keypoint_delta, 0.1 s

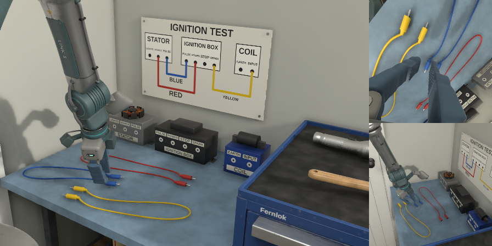R -204 497 915, 2 93 36, 5 -36 93, 24. Base. Camera 1351, 1 36 93, 100 -3 0

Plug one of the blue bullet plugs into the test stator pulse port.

R501501501500495510499503489 B500500500
